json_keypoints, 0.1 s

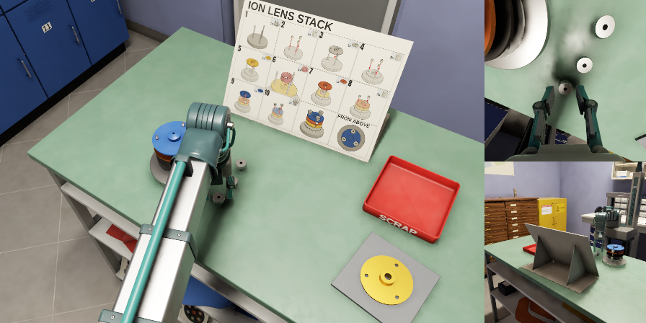R 684 243 46, 0 0 -100, 61 -79 0, 39. Camera 273 -124 845, 50 36 -78, 55 -83 -3
{"arm": {"points": [684.7, 243.4, 166.2, 666.7, 266.5, 46.1, 702.3, 219.9, 46.2]}}

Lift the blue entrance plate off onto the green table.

{"arm": {"points": [686.4, 251.8, 227.3, 671.1, 277.3, 107.2, 701.5, 226.0, 107.3]}}
